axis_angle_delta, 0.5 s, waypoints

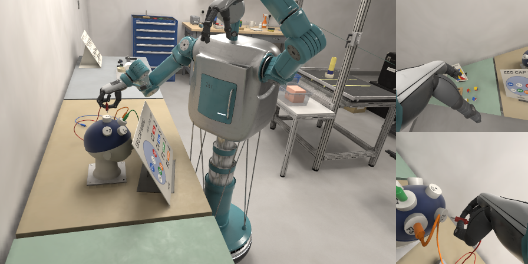R 505 -301 266, 26 -11 -96, 91 -31 28, 1, tips 18 35 106, 18 56 109, 7 45 63. L 428 194 646, 0 0 -100, -100 0 0, 96, tips 15 12 123, 21 -106 124, 4 -106 125. Base. Camera 1191 763 793, -70 -56 -45, -65 75 8

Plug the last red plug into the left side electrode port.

right position: 0.9 1.2 -1.4; rotation: -0.88 0.29 -0.38 2.0; gripper: 0.0; thumb: 0.1 0.4 -0.2; index: 0.1 -0.6 -0.3; middle: 0.0 0.0 0.0
left position: 0.0 0.0 0.0
base: 0.0 0.0 0.0
